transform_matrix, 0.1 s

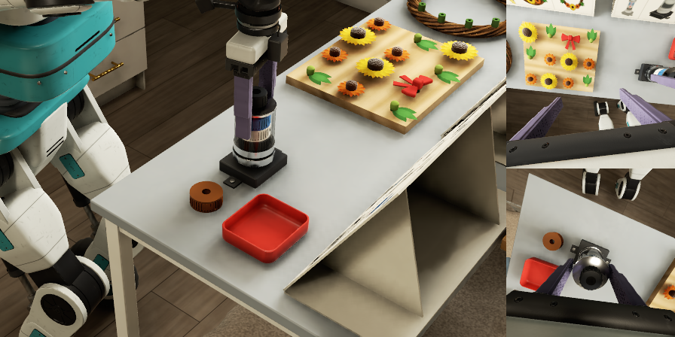R 509 -83 105, 0 0 -100, 2 100 0, 77. L 522 196 259, 0 0 -100, 0 -100 0, 128. Camera 943 -1141 889, -30 73 -61, 92 40 3
right matrix: -1.000 0.018 0.002 0.509 0.018 1.000 0.000 -0.083 -0.002 0.000 -1.000 0.105; gripper: 0.077
left matrix: 1.000 0.000 0.000 0.522 0.000 -1.000 -0.001 0.196 0.000 0.001 -1.000 0.259; gripper: 0.128

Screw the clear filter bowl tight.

right matrix: -0.895 -0.446 0.002 0.509 -0.446 0.895 0.001 -0.083 -0.002 0.000 -1.000 0.104
left matrix: 1.000 0.000 0.000 0.522 0.000 -1.000 0.000 0.196 0.000 0.000 -1.000 0.259
